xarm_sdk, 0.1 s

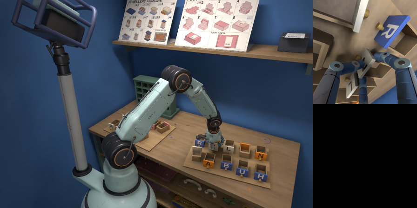R 524 -215 45, 30 5 -95, 93 18 31, 35, tips 0 -9 142, 31 12 146, -31 12 145. Base. Camera -458 -532 871, 71 52 -47, 56 -82 -6
arm.set_servo_cartesian([523.5, -215.0, 45.2, 162.2, 0.3, 100.9])
arm.set_gripper_position(207)
arm.move_thumb(0.0, -9.2, 141.7)
arm.move_index(31.3, 12.1, 145.6)
arm.move_middle(-30.9, 11.6, 145.5)
base.move(0.0, 0.0, 0.0)

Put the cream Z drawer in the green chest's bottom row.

arm.set_servo_cartesian([523.6, -214.9, 45.4, 162.2, 0.3, 100.9])
arm.set_gripper_position(118)
arm.move_thumb(0.0, -6.2, 139.6)
arm.move_index(10.0, 5.9, 138.4)
arm.move_middle(-9.0, 6.6, 138.4)
base.move(0.0, -0.1, 0.0)
